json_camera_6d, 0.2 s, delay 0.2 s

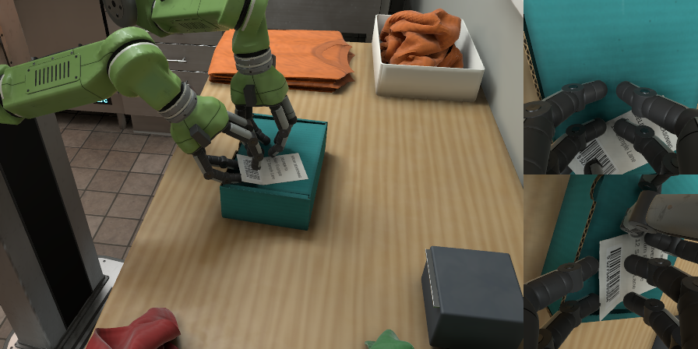R -32 -18 860, 58 55 60, 78 -58 -23, 20, tips 18 -17 146, 18 19 147, -18 19 147, -18 -17 146. L 12 -55 913, 16 80 58, 94 5 -33, 7, tips 18 12 146, 18 -11 147, -18 -11 146, -18 11 146. Base. Camera 613, 0 -78 -63
{"right": {"position": [-0.032, -0.018, 0.860], "rotation": [-0.224, -0.607, 0.763, 0.783, -0.578, -0.229], "gripper": 0.020, "thumb": [0.018, -0.017, 0.146], "index": [0.018, 0.019, 0.147], "middle": [-0.018, 0.019, 0.147], "ring": [-0.018, -0.017, 0.146]}, "left": {"position": [0.012, -0.055, 0.913], "rotation": [0.296, -0.597, 0.746, 0.942, 0.052, -0.331], "gripper": 0.007, "thumb": [0.018, 0.012, 0.146], "index": [0.018, -0.011, 0.147], "middle": [-0.018, -0.011, 0.146], "ring": [-0.018, 0.011, 0.146]}, "base": [0.000, 0.000, 0.000]}

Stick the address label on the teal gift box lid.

{"right": {"position": [-0.031, -0.014, 0.864], "rotation": [-0.225, -0.608, 0.761, 0.784, -0.577, -0.230], "gripper": 0.027, "thumb": [0.019, -0.024, 0.148], "index": [0.018, 0.019, 0.147], "middle": [-0.018, 0.019, 0.147], "ring": [-0.018, -0.024, 0.148]}, "left": {"position": [-0.012, -0.056, 0.923], "rotation": [0.296, -0.599, 0.744, 0.944, 0.062, -0.325], "gripper": 0.014, "thumb": [0.018, 0.012, 0.146], "index": [0.018, -0.018, 0.149], "middle": [-0.018, -0.017, 0.149], "ring": [-0.018, 0.011, 0.147]}, "base": [0.000, 0.000, 0.000]}
